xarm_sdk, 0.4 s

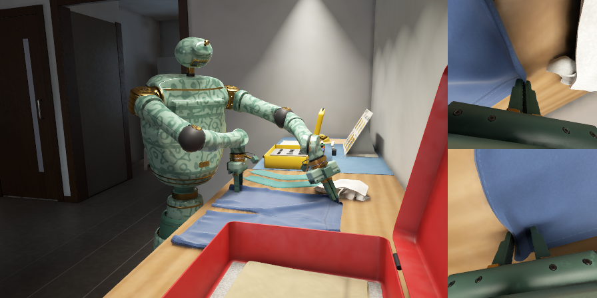R 310 53 14, 0 0 -100, 40 -92 0, 30. L 689 164 31, 41 14 -90, 39 87 31, 3. Base. Camera 1299 -963 432, -72 68 -17, 69 72 -3
right.set_servo_cartesian([310.0, 53.3, 14.3, -179.9, -0.1, 23.3])
right.set_gripper_position(234)
left.set_servo_cartesian([689.2, 164.3, 30.8, 161.1, 17.4, 150.1])
left.set_gripper_position(23)
base.move(0.0, 0.0, 0.0)

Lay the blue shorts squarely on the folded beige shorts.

right.set_servo_cartesian([312.1, 48.7, 10.9, -179.4, 0.0, 22.9])
right.set_gripper_position(160)
left.set_servo_cartesian([689.5, 164.3, 30.6, 161.1, 17.4, 150.2])
left.set_gripper_position(5)
base.move(-0.1, 0.1, 0.0)
